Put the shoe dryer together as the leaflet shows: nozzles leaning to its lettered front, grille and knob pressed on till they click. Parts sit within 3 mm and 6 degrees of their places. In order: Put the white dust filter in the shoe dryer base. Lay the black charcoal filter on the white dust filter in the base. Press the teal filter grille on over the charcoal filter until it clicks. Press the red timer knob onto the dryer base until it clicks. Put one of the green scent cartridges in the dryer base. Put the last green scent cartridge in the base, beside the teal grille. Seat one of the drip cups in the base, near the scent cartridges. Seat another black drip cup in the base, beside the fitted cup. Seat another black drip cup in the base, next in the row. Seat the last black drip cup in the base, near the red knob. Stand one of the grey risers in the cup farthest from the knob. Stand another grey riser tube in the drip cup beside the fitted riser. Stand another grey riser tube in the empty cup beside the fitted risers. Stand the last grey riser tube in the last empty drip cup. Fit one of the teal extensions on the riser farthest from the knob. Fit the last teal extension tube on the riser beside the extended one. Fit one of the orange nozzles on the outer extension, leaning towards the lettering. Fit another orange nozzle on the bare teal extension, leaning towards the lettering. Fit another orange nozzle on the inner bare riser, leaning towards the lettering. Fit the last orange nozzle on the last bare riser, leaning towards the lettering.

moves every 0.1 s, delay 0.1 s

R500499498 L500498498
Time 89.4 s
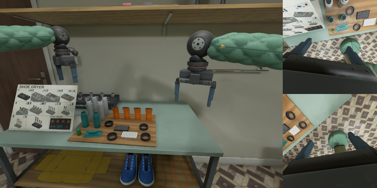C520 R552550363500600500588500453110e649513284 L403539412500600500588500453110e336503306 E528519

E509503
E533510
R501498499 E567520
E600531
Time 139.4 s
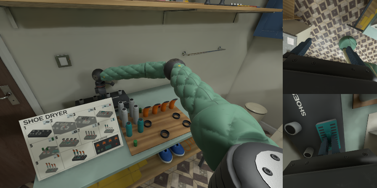C533 R430641442500600499543499410011e548560401 L291534226500600500582500557110e355499118 E465533

hold
hold
R501498499500500500513
hold
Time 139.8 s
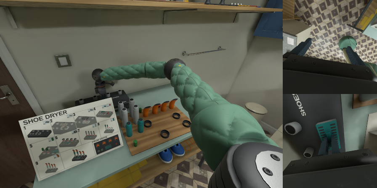C533 R430641442500600499543499410012e548560400 L291534226500600500582500557110e355499117 E465533

hold
R502499500
R502495501
R503487501
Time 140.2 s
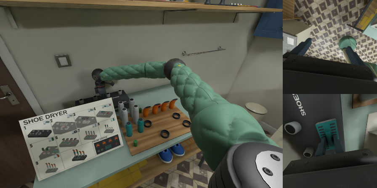C533 R430640442500600499543499410024e548560401 L291535226500600500582500557110e355499117 E465533

R510479501500499500500
R525477502500496500500
R541480505500491500526
R555486507500484501500
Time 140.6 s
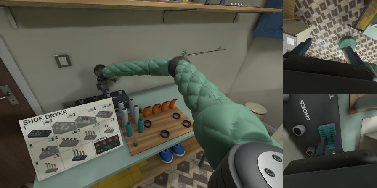C533 R440632443500600500549500413024e558556400 L291535226501600500582500557110e356499117 E465533

R559493507500479500500
R558497507500477500500e542500494
R550500505500477500500e534500494
R550501506500477500500e533500493
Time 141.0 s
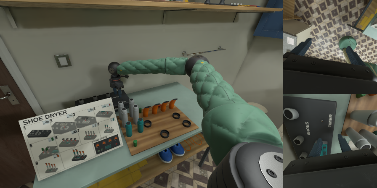C533 R460630445499600500571501430050e574555398 L291534226500600500582500557110e355499117 E465533

R548502506500477500500e532502492
R547502505500477500500
R547503505500477499500
R547504505500477499500
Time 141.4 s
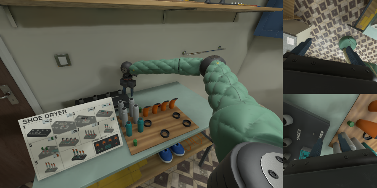C533 R483631448500600500593500462050e595555392 L291533226500600500582500557110e355499118 E465533

R547504506500477500500
R545504506500477500500
R547505506500477500500e527503488
R548506505500477500500e526502487
